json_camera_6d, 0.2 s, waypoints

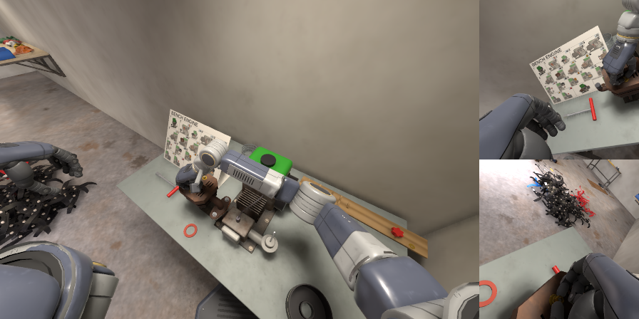R -186 118 621, 1 68 74, -98 -14 14, 0, tips 18 35 107, 18 58 108, 6 43 74, -10 40 66, -21 39 59. L -411 50 375, 0 68 73, -25 71 -66, 35, tips 15 -22 124, 21 -72 126, 4 -72 125, -13 -73 121, -28 -74 110. Base. Head 5 47. Camera 722, 0 -68 -73
{"right": {"position": [-0.186, 0.118, 0.621], "rotation": [-0.201, 0.721, -0.663, -0.980, -0.144, 0.141], "gripper": 0.000, "thumb": [0.018, 0.035, 0.107], "index": [0.018, 0.058, 0.108], "middle": [0.006, 0.043, 0.074], "ring": [-0.010, 0.040, 0.066], "little": [-0.021, 0.039, 0.059]}, "left": {"position": [-0.411, 0.050, 0.375], "rotation": [0.969, 0.179, -0.172, -0.248, 0.710, -0.660], "gripper": 0.035, "thumb": [0.015, -0.022, 0.124], "index": [0.021, -0.072, 0.126], "middle": [0.004, -0.072, 0.125], "ring": [-0.013, -0.073, 0.121], "little": [-0.028, -0.074, 0.110]}, "base": [0.000, 0.000, 0.000], "head": [0.080, 0.821]}

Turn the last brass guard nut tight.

{"right": {"position": [-0.187, 0.117, 0.620], "rotation": [0.042, 0.734, -0.678, -0.999, 0.029, -0.030], "gripper": 0.000, "thumb": [0.018, 0.037, 0.105], "index": [0.018, 0.055, 0.106], "middle": [0.006, 0.043, 0.073], "ring": [-0.010, 0.041, 0.065], "little": [-0.021, 0.039, 0.058]}, "left": {"position": [-0.411, 0.050, 0.375], "rotation": [0.969, 0.179, -0.172, -0.248, 0.709, -0.660], "gripper": 0.035, "thumb": [0.015, -0.021, 0.125], "index": [0.021, -0.072, 0.126], "middle": [0.004, -0.072, 0.125], "ring": [-0.013, -0.073, 0.121], "little": [-0.029, -0.074, 0.109]}, "base": [0.000, 0.000, 0.000], "head": [0.080, 0.821]}
